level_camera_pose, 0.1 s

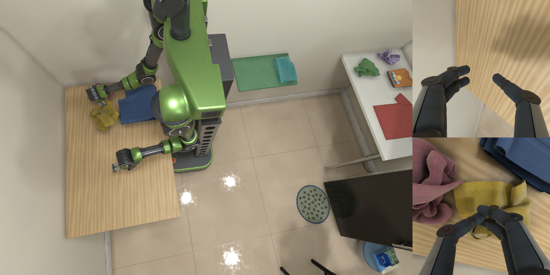R -601 1448 661, 5 100 -6, 68 -7 -73, 0, tips 0 -1 139, 12 1 143, -12 -3 143. L -390 1313 191, -60 79 -16, 76 62 21, 40, tips 0 29 146, 12 -28 147, -12 -28 147. Base. Camera 1524, 8 95 29, 100 -9 0
R350862415505600494568493427000t500500500i500500500m500500500 L403828298440579484576562521040t500500500i500500500m500500500 B500500500

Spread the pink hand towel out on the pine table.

R350861415503600495564494423000t500500499i500501499m500500498 L403828298440578484576562521040
